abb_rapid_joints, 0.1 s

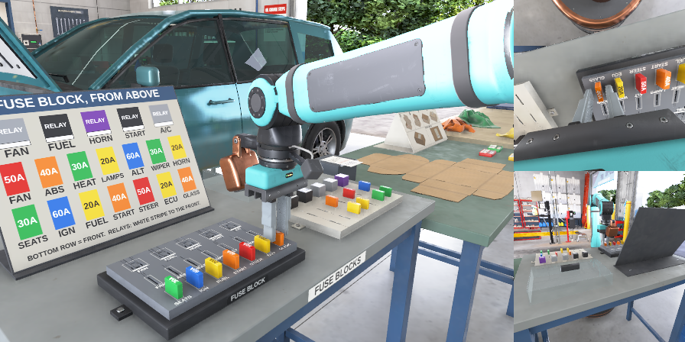R joints 25 -18 120 0 77 -14, 432 -174 57, 0 0 -100, 19 98 0, 24. Camera 123 389 354, 51 -81 -28, -85 -53 1
MoveAbsJ [25.2,-17.5,120.5,0.0,76.9,-14.5], vmax, fine, tool0;
g_MoveTo 23.6;

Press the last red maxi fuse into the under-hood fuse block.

MoveAbsJ [25.2,-17.5,120.2,0.0,77.2,-14.5], vmax, fine, tool0;
